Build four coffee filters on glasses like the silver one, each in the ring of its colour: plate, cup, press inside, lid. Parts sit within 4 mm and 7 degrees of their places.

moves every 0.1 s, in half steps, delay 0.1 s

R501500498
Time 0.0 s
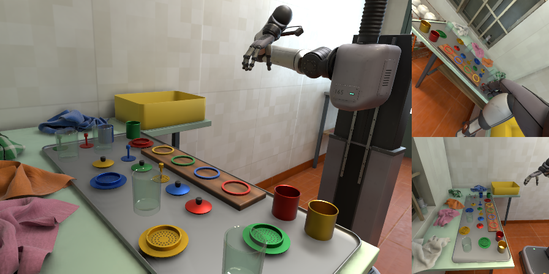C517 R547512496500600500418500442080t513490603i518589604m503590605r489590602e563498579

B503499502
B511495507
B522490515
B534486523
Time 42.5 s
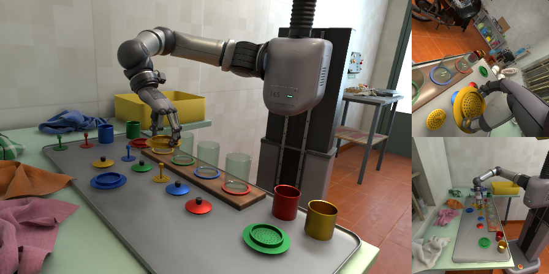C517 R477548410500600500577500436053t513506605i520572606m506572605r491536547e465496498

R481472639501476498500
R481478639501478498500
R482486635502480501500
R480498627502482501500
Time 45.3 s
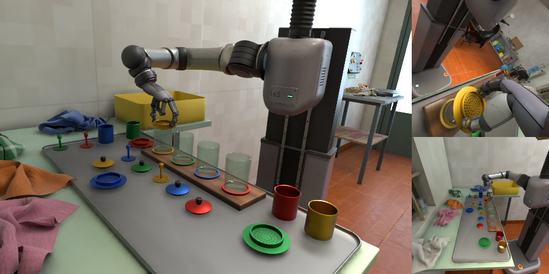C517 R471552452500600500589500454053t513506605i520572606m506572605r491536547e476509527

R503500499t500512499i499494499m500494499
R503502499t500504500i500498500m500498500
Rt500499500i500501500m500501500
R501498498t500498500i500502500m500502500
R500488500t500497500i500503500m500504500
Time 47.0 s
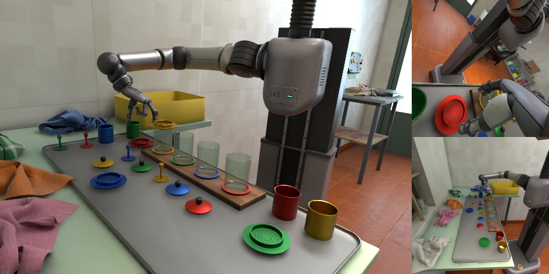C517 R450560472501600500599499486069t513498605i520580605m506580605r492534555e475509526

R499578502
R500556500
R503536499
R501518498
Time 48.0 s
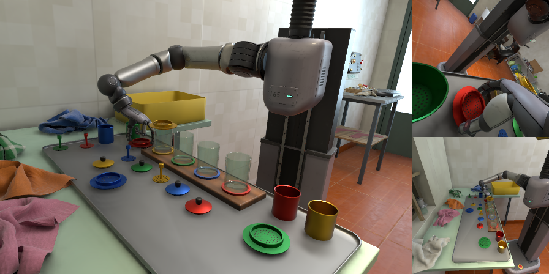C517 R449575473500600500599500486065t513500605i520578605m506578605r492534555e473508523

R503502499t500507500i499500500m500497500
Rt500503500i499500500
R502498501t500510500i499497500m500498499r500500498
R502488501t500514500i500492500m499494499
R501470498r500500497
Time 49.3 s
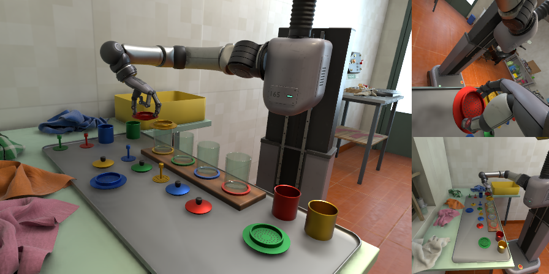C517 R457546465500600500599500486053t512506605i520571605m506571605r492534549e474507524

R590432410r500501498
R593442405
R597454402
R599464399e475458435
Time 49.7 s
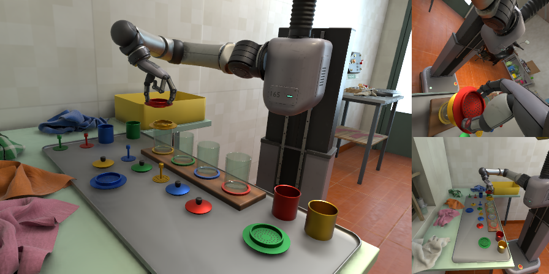C517 R469535452499600500599501486053t512506605i520571605m506571605r492535548e471502519

R600474397r500501500e475462423
R603484397
R602492394
R604500395
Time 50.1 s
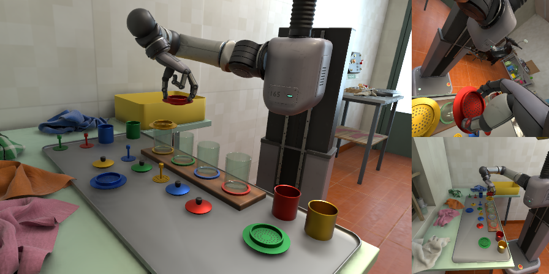C517 R485530435499600501599501487053t512506605i520571605m506571605r492536547e467495508

R602508394
R602516394
R601526396
R597536398
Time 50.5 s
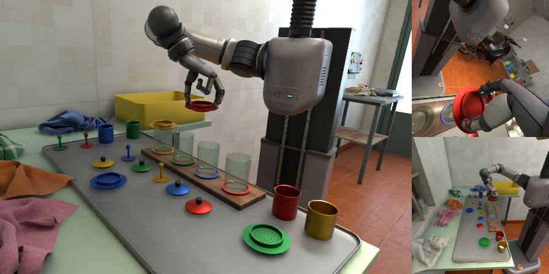C517 R501531418500600501599500487053t512506605i520571605m506571605r492536547e465488490

R590550405e517500383
R581560416
R562566435
R543566454
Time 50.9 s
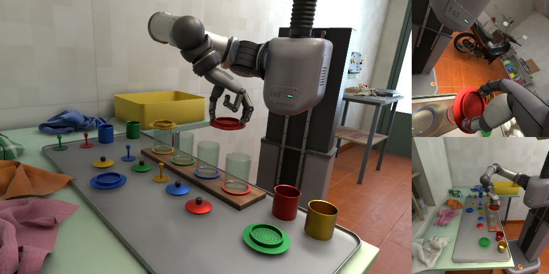C517 R516538402500600501599500487053t512506605i520571605m506571605r492536547e467486471

R526556474
R513540487
R508522495t502516499
hold
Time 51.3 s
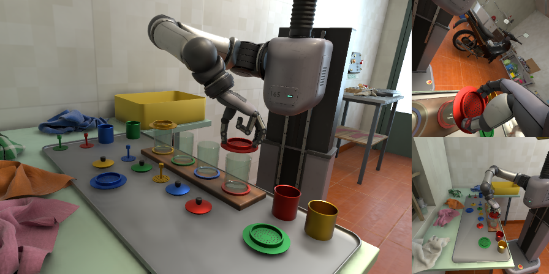C517 R521547396500600500599500486053t512506605i520571605m506571605r492536547e469489463

hold
hold
hold
R502504501
R502510501499498502500
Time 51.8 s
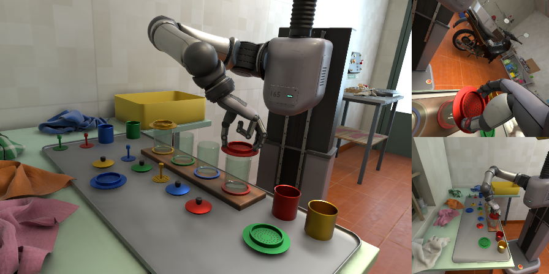C517 R521549396500600500599500486053t513506605i520571605m506571605r492536547e469490462

R502516501
R503520499
hold
R503508499
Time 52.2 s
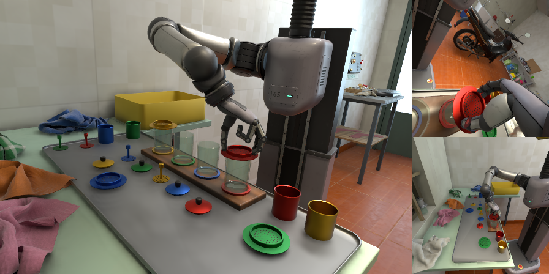C517 R521551396500600499599500487053t513506605i520571605m506571605r492536547e469490462

hold
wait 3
R503500499t500512499i499494500m500495499
R503502499t500504500i500498500m500498500
Rt500499500i500501500m500501500
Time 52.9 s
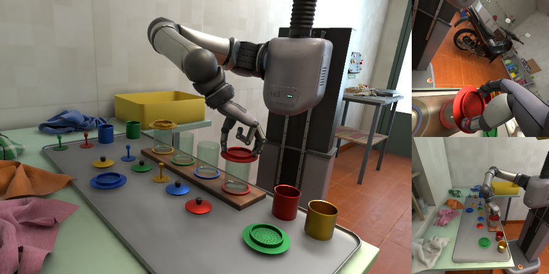C517 R522552396500600499599500487054t513505605i520572605m506571605r492536547e469491462

R501500498t500498500i500502500m500502500
R502486497t500497500i500503500m500504500
R505474489t500496500i500504500m500504500
R512472458t500494500i500507500m500507500r500499504
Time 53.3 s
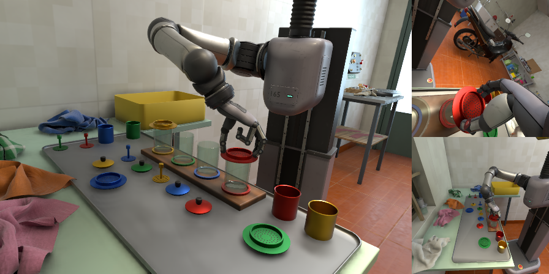C517 R521552396500600499599500487059t513503605i520574605m506574605r492536547e469491462

R521482421t500497500
R530506389r500499504
R535530373r500499504
R536552371t499500500r500499504
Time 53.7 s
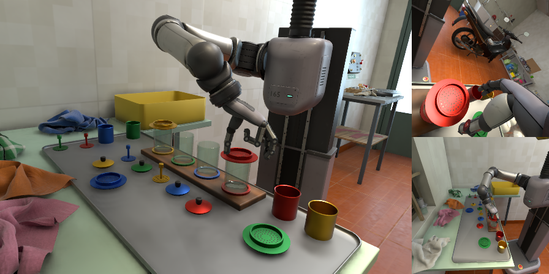C517 R524550383500600500599500487069t513499605i520580605m506580605r492535551e473490453

R534564375
R530576389
R526584403500502500500r500500501
R520584430
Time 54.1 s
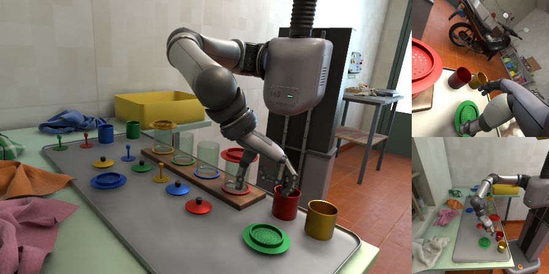C517 R529560363500600500599500487069t512498605i520580605m506580605r492534555e486499435

R514578455
R507562478497500501500
R503544492
R501524498
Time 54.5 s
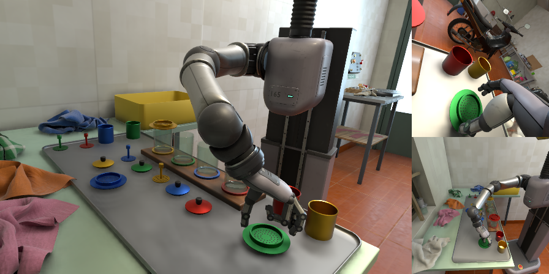C517 R531573355500600501599500487069t512498605i520580605m506580605r492534555e497509426

hold
hold
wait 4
R501498503
Re495506504
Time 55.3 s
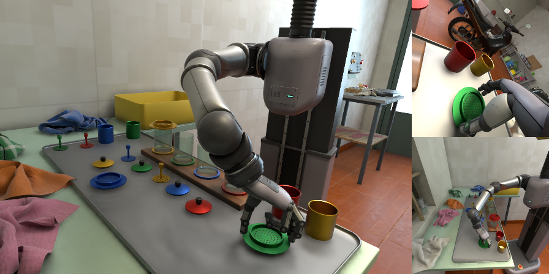C517 R531575355500600500599500487069t512498605i520580605m506580605r492534555e498511426

hold
hold
hold
hold
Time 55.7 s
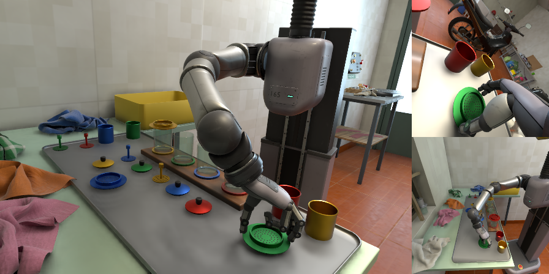C517 R531575355500600500599500487069t512498605i520580605m506580605r492534555e498512426

R502500501t500503500i499496500m500496500
R500502500t500511500i499488500m500488500
Ri500488500m500488500
R502502501t500510500i500494500m500495500
Rt500501500i500501500
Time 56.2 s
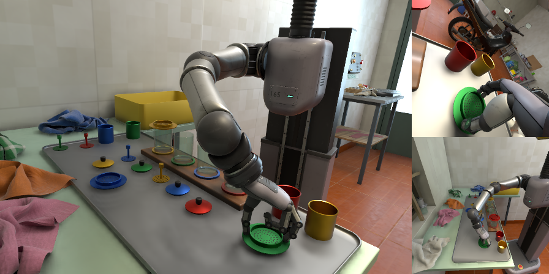C517 R531575355500600500599500487055t512504605i520572605m506572605r492534555e498512426

R502498501t501508500i499498500m500497499r500500499
R502486501t501514500i499494500m499493499r500500497
R501470503t501516499i499492500
R499442506t501516499i500491500m500491499
R494416513r500500498
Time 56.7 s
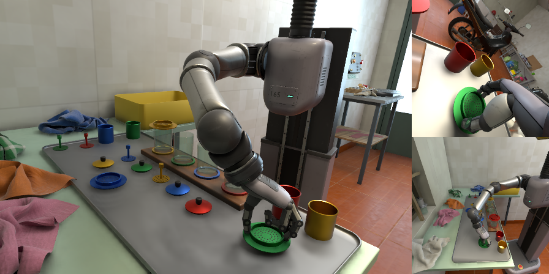C517 R531573355500600500599500487053t513506605i519572605m505572605r492534553e497509426

R486394529500502500500r500500498
R475386548r500500498
R464390569500504500500
R454402585t500516499r500500498e419440584
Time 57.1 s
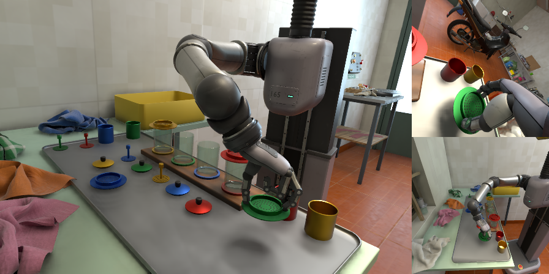C517 R528556360500600500599500486053t513506605i520571606m506572605r492534551e488497433

R447420599501506498500e418450597
R441436609501506498500e420462608
R437454616502508501500r500501498
R434466619502508501500
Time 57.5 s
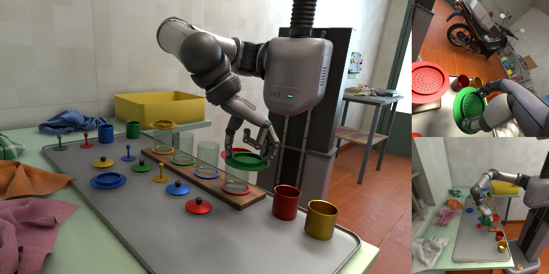C517 R520544374500600499599500483053t512506605i520571606m506572605r492534549e478491446

R433478621502510501500
R435486622501510498500
R435496622501510498500t501516499r500501499
R435502622501508498500
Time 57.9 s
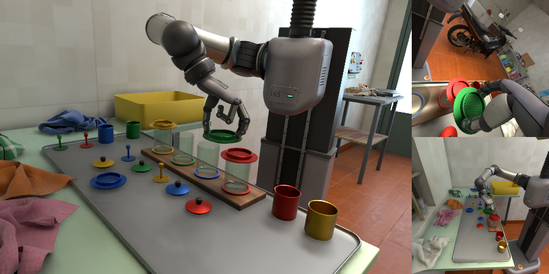C517 R509540394500600499598500478053t512506605i520571606m506572605r492535547e468488467

R433510621502508501500e481530639
R434516619502508501500e492540634
R438524614502508501500
R443526606
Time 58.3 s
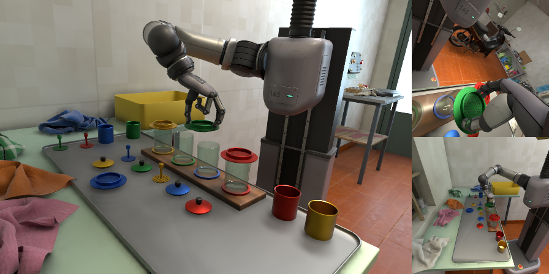C517 R497541416500600499596500473053t512506605i520571606m506572605r492536547e465493496

R451528590502504501500
R463528571
R475528548
R485522528
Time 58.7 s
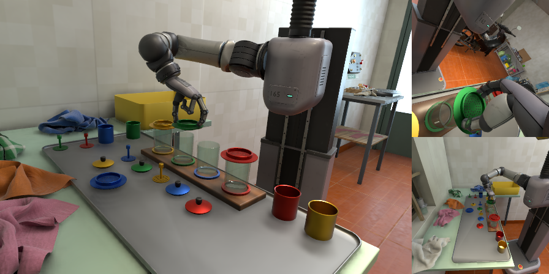C517 R490546430500600499596500470053t512506605i520571606m506572605r492536547e467498507

R494514513
hold
hold
R501500498
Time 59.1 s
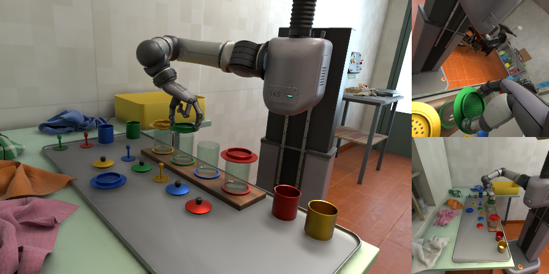C517 R488549434500600500596500470053t512506605i520571606m506572605r492536547e468500511

hold
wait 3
R504500498t502516499i498492499
hold
hold
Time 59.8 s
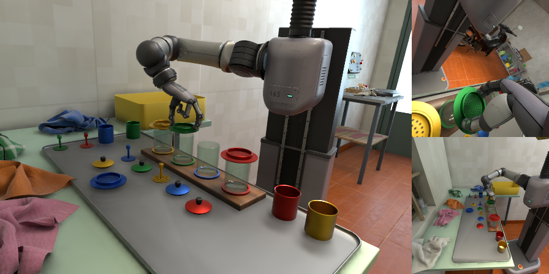C517 R488549433500600500596500470053t513506605i520571605m506572605r492536547e468500511

R501498498
hold
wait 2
R503504499
R504510498
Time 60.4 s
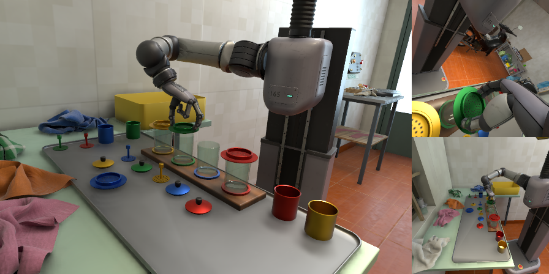C517 R488549433500600500596500470053t513506605i519571605m505571605r492536547e468500511

R503516499
R503518499
R503514499t499516499
hold
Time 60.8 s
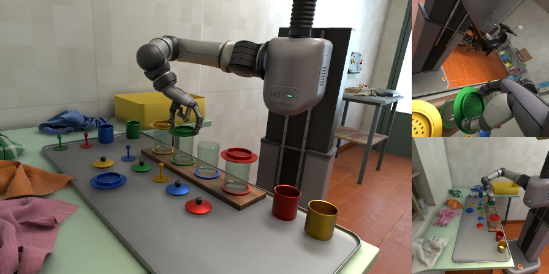C517 R488552433500600500595500470053t513506605i519571605m505571605r492536547e467500510

hold
hold
hold
R503502499t500508500i500496500m500496500
Rt501500500i500500501m500499500
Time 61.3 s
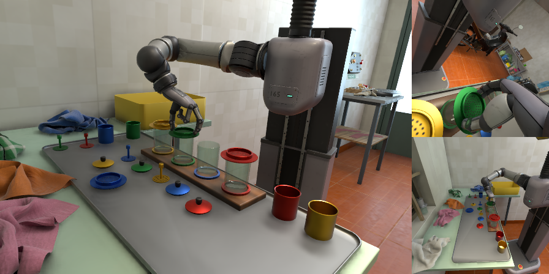C517 R488552433500600500596500470053t512506605i519571605m505571605r492536547e467500510

Rt500499500i500502500m500501500
R501498498t500498500i500503500m500503500
R501484498t500497500i500504499m500504500
R496468495500502500500t500494500i500507500m500508500r500499502
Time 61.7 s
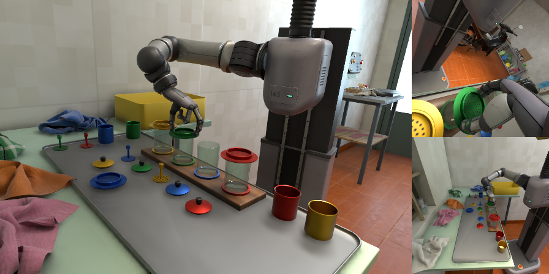C517 R488552433500600500596500470057t512503605i519573605m505573605r492536547e467500510

R473454479500504500500t500496500m500506500r500499504
R446450459500506500500r500500505
R417472436500508500500r500499505
R402504422500512500500r500499504
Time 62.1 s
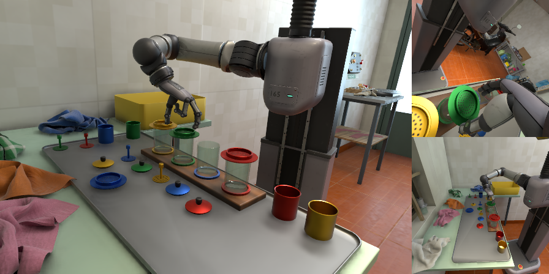C517 R484546431500600500595500469069t512498605i519580605m505580605r492535550e467498508

R396536418500514500500r500499504
R396554418500516500500e487506404
R397568419499514502500e492518400
R401576424499514502500e494534393
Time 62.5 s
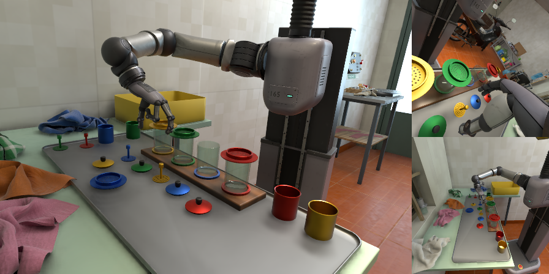C517 R465551417501600500592499461069t512498605i519580605m505580605r492534555e464497490

R408584428499512502500
R417588436501510503500
R436584451501508503500
R456576465
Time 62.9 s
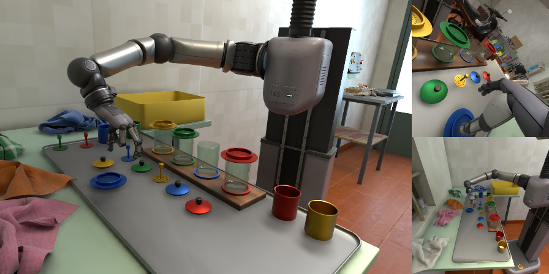C517 R450564405501600500589499455069t512498605i519580605m505580605r492534555e465504472

R477560481
R491542492
R499524497
R500510500
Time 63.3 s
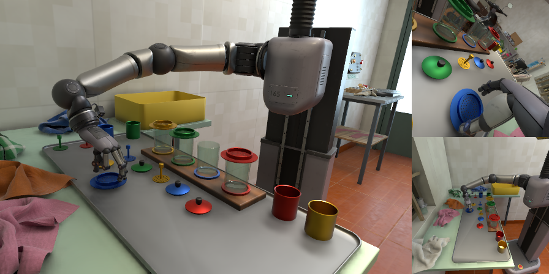C517 R446574402501600501589500454069t512498605i519580605m505580605r492534555e466509465

hold
hold
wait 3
R503496502
hold
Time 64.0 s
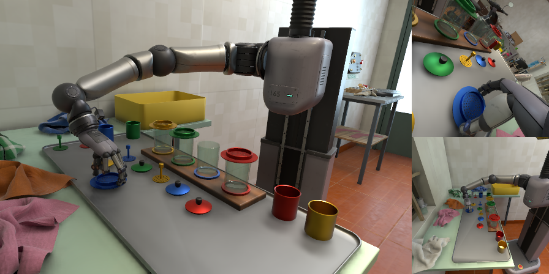C517 R445575402500600500589500454069t512498605i519580605m505580605r492534555e466509465

hold
hold
hold
R502500501t500507500i500492500m500492500
R502502501t500511500i500488500m500488500
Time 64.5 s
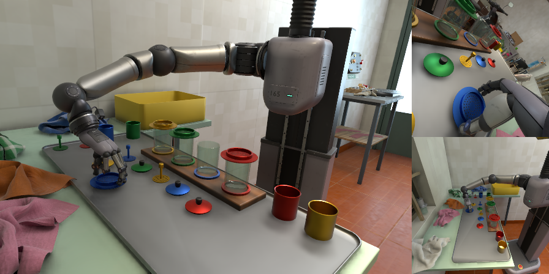C517 R445575402500600500589500454069t512499605i519580605m505580605r492534555e466509465

Rt500511500i501489500m500488500
Rt500505500i501496500m500495500
Ri500499500m500499499
R504498500t501511500i499497500m500496499r500500498
R504488500t501517499i499494500m500494499
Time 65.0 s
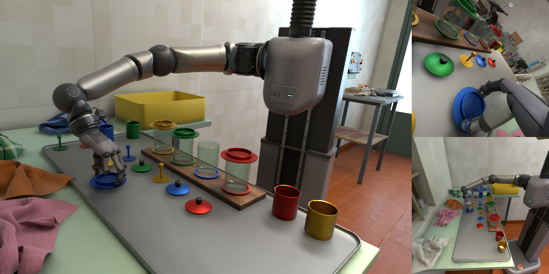C517 R445575402500600500589500454055t512504605i520572605m506572605r492534555e466509465

R506472501t501516499m500493499r500500497
R517446503t501516499i499492500m500491499
R535422508500496500500r500500498
R561410515500492500500r500500498
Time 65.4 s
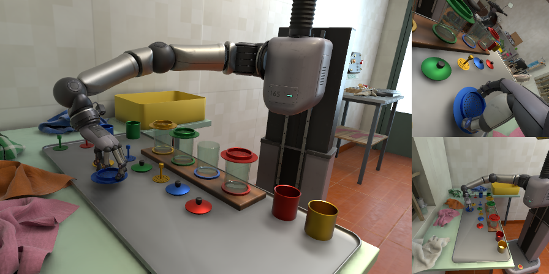C517 R447570402500600500589500454053t513506605i520572606m506572605r492534552e466507467

R586408521500488500500r500500498
R604414525498484499500
R615424527500480500500r500500498e496466563
R624436528500476500500
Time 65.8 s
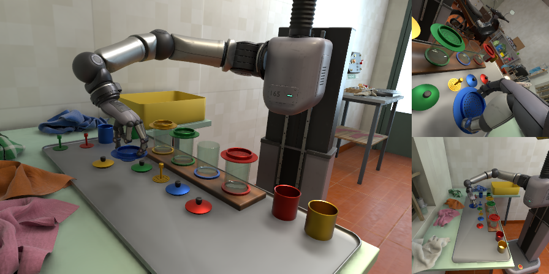C517 R462554406500600500592500462053t513506605i520572606m506572605r492534550e464496480

R628444529500474500500
R630454530501474498500r500501498
R632462531501474498500
R630474530501476498500
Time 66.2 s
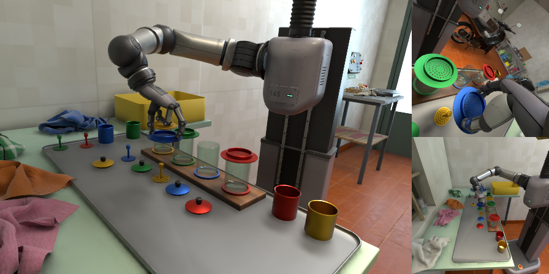C517 R483546410499600500597501475053t513506605i520572606m506572605r492535548e464493486

R622486527501478498500
R604502523501484498500r499501499
R583514519500488500500
R554522512
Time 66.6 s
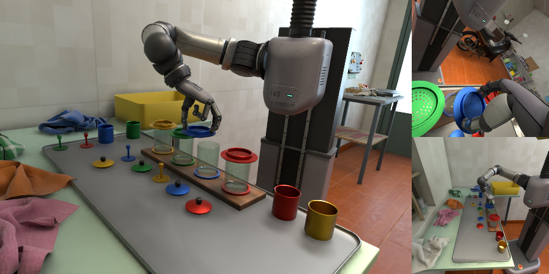C517 R500545414500600500599500485053t513506605i520572606m506572605r491536547e464491486

R531522507
hold
R504508500
hold
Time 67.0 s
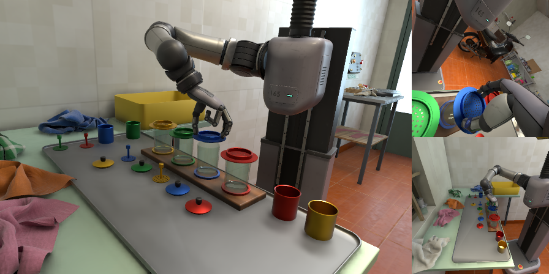C517 R505548415499600500599501487053t513506605i520572606m506572605r491536547e464491486

hold
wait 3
R501504498501500498500
R501508498504500498500
R501516498
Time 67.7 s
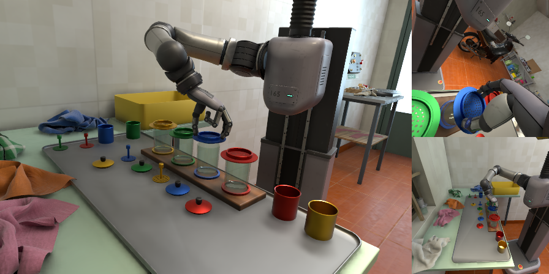C517 R505549415500600500599500487053t513506605i520572606m506572605r491536547e464492485

R503520499
R503516499
hold
hold
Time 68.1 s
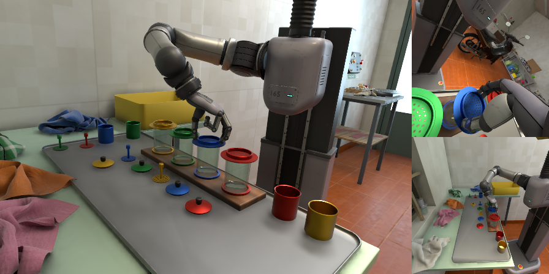C517 R505552415501600502599499487053t513506605i520572606m506572605r491536547e464493484

hold
R503500499t500512499i500494499m500493499
R503502499t500504500i500498500m500498500
Rt500499500i500501500m500501500
R503498499t500498500i500503500m500502500
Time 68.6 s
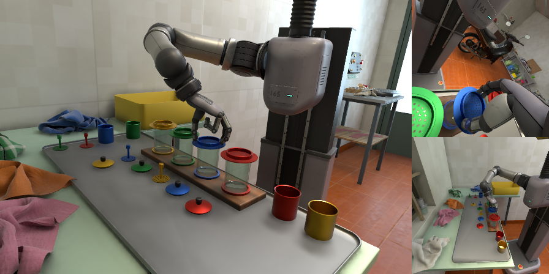C517 R505552415501600502599499487054t512505605i520572605m506572605r491536547e464493484

R504486498t500497500i500504500m500503500
R510470492t500496500i500504500m500504500
R531456472500498500500t500491500i500508500m500511500r500499504e505484473
R558448449500494500500i500508500m500509500e511478441
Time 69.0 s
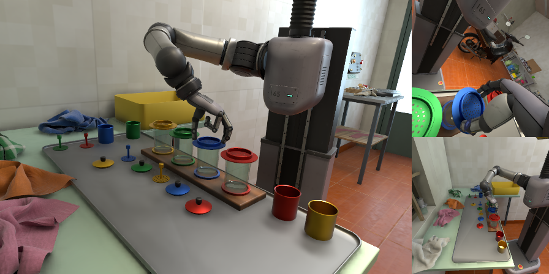C517 R505550414501600502599499487062t512501605i520576606m506576605r491536547e465491483

R585456428500490500500r500500505e520474408
R601468415500488500500i500503500r501499505e530474389
R610484408497486501500e541484375
R611498406497484501500r500499503
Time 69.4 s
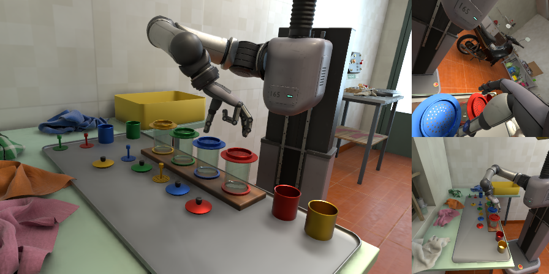C517 R516544405501600502600500491077t512494605i520584605m506584605r491535552e467488471

R610514408497484501500
R607532412497486501500r500500501
R598552420497488501500
R584566430
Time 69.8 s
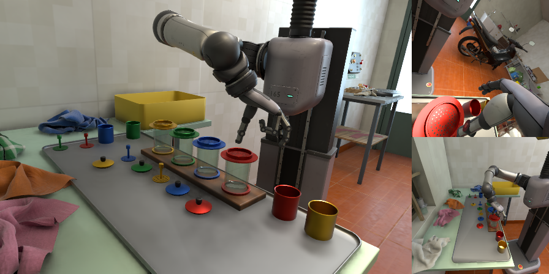C517 R533545389500600501600500500077t512494605i520584606m506584605r491534555e476488450

R560574450498494499500
R539572468
R520558484
R509542494
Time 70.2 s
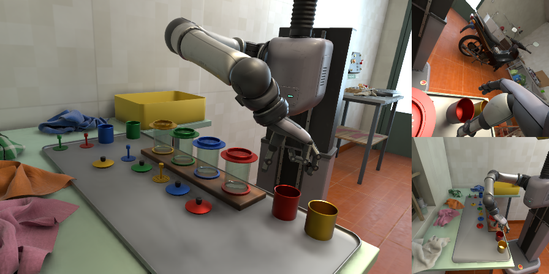C517 R544556379500600501600500504077t512494605i520584606m506584605r492534555e485494437

hold
R502510501
hold
hold
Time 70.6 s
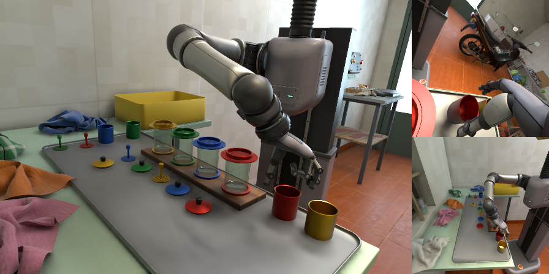C517 R545562378500600500600500504077t512494605i520584606m506584605r492534555e486497435

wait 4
R499500502
hold
hold
hold
